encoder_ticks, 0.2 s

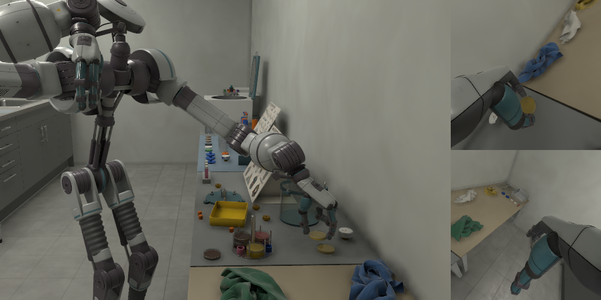R joints 126 81 -72 139 80 -114 90, 460 -386 1298, -1 1 -100, 75 -67 -1, 119, tips 21 -14 152, 30 130 154, 6 130 155. L joints 72 22 -54 75 24 -71 48, 904 88 879, 2 -1 -100, -100 -10 -2, 32, tips 22 -22 153, 22 -93 154, 9 -56 79. Torso joints 507. Base. Camera 1354 -996 1417, -58 78 -24, 80 60 1
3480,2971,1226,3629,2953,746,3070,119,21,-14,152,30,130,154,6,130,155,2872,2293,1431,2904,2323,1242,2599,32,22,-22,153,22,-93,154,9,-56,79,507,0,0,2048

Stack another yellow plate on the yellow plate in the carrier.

3480,2971,1227,3629,2953,745,3069,119,21,-14,152,30,130,154,6,130,155,2860,2265,1419,2974,2252,1105,2749,17,22,-33,151,23,-82,153,9,-56,79,506,0,0,2048
